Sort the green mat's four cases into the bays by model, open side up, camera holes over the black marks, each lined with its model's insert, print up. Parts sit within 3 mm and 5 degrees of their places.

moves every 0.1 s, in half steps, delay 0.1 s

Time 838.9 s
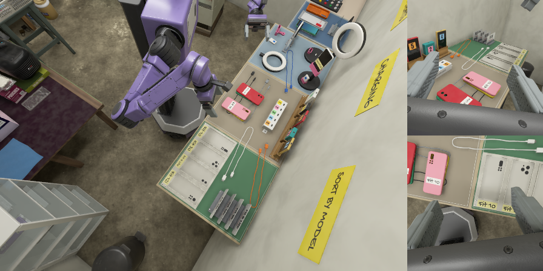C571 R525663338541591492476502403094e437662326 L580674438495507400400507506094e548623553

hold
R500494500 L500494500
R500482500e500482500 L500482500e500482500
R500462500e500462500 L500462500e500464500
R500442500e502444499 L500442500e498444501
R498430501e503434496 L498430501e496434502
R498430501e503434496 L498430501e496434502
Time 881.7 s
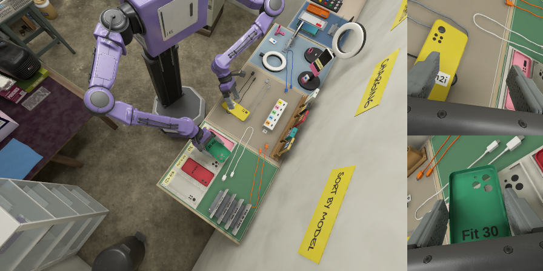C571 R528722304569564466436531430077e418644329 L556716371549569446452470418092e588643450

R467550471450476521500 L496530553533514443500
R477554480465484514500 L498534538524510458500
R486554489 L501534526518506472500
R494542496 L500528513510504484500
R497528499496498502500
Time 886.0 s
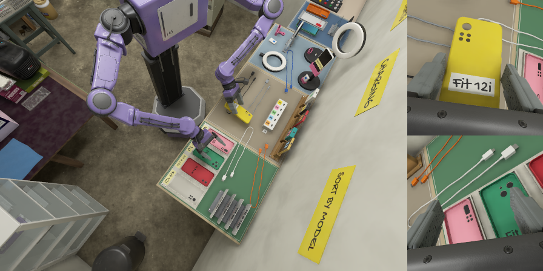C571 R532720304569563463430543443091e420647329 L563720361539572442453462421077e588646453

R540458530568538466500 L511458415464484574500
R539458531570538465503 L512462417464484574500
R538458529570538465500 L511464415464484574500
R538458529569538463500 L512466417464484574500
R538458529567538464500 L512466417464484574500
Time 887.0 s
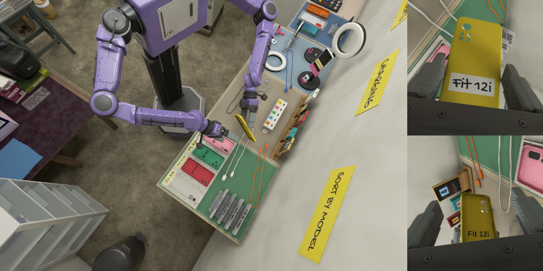C571 R546706314580556479451582529094e420652331 L567708333494555417522419445077e587658459

R537492509526516485500 L505488464486492531500
R531498505515510491500 L504490476490496520500
R521502503
R512502501504502498500 L502498495496498506500
R505502502502500499500
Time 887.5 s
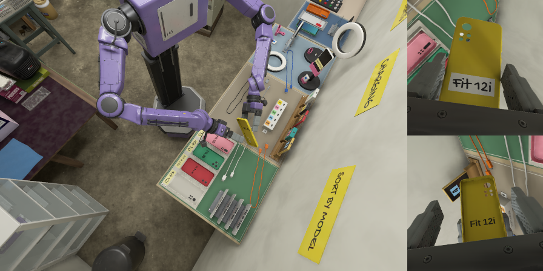C571 R552705316583552480461580546094e424657332 L568706327489546412538420453077e585660457

L500500500
hold
hold
R518506505
R537514509500500500495
R562522515
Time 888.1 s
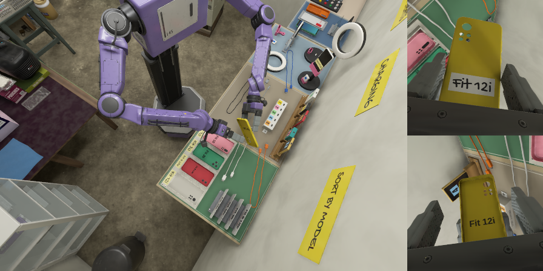C571 R552705316583552480461580546094e425657332 L568706327489545412539420454077e585661457

R577528517
R575526518497500499500
R560520516
R538512511
R520504506500500500500
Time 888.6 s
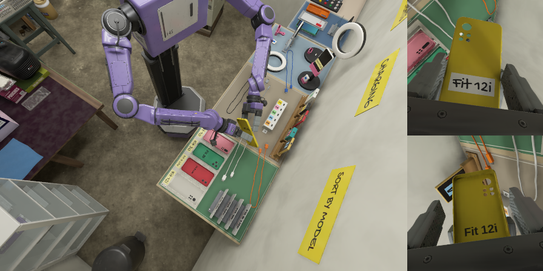C571 R564709319583552480461580546089e437662334 L569706327489545412539420454077e585661457

hold
hold
hold
R500500500500500500486
hold
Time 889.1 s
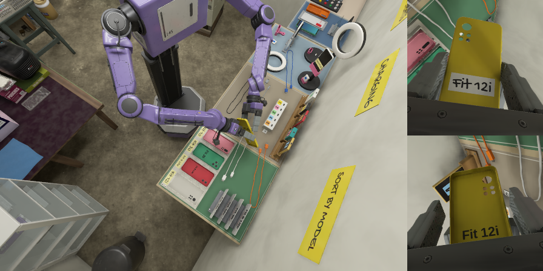C571 R567710320583552480461580546089e440663335 L568706327489545412539420454077e585661457

hold
R498498501500500500496
hold
hold
R500498500
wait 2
L500500500500500500512
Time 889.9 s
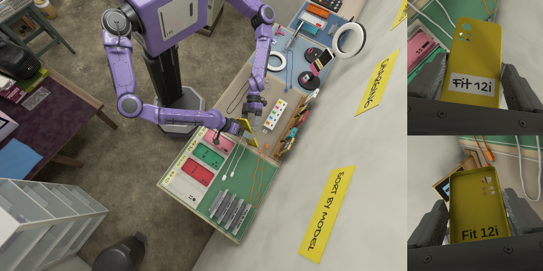C571 R567710320583552480461580546077e440663335 L568706327489545411539420454077e585661457

hold
hold
hold
R497500499 L502498504
R484500490 L509496515
R467500476496498502500 L524492533501502497500
